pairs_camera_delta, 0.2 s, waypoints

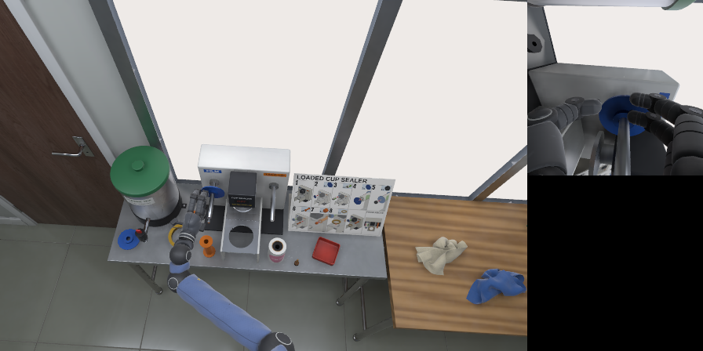R -242 84 1482, 23 -78 59, 5 -59 -80, 40, tips 0 -32 159, 15 31 161, -15 30 160. Base. Camera 1550, 3 -50 -86

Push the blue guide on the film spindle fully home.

position x=+1 y=-17 z=+10 rotation rx=-0.1 ry=-0.1 rz=-0.2 grip=+1 thumb thumb_x=+0 thumb_y=+0 thumb_z=+0 index index_x=+0 index_y=+0 index_z=+0 middle middle_x=+0 middle_y=+0 middle_z=+0 | base forward=+0 left=+0 turn_left=+0.0
